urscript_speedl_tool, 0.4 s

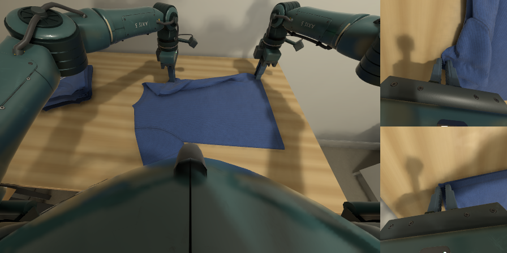R 283 366 527, 0 100 1, -7 1 -100, 10. L -72 366 510, 1 100 0, -8 0 -100, 10. Base. Head 0 54. Camera 380, 0 81 58, 100 0 0

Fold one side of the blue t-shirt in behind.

speedl(in_tool([0.001, 0.007, 0.000, 0.00, 0.00, 0.00]), a=5) # right
rq_move(238) # right
speedl(in_tool([-0.001, 0.007, 0.000, 0.00, 0.00, 0.00]), a=5) # left
rq_move(238) # left
set_base([0.000, 0.000, 0.000])
set_head([0.00, 0.00])
